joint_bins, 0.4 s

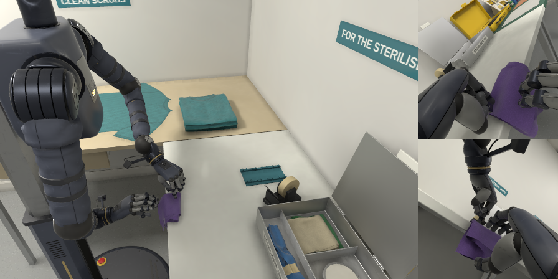R joints -6 7 -92 53 -96 -108 133, 224 -49 832, 89 -11 -44, 44 -6 90, 62, tips 15 8 124, 21 85 125, 4 86 126, -13 86 122, -28 87 110. L joints 32 33 -99 105 -29 -31 72, 316 -46 867, 19 -29 -94, -51 79 -34, 0, tips 21 -45 81, 17 -48 125, 6 -44 74, -10 -40 67, -22 -39 60. Torso joints 881. Base. Camera 236 -794 1611, 23 80 -56, 96 -28 -1

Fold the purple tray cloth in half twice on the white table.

128 119 137 108 113 121 136 165 128 128 128 128 128 128 128 128 128 128 128 128 128 128 128 128 128 128 127 127 128 128 0 128 128 128 128 128 128 128 128 128 128 128 128 128 128 128 128 128 128 128
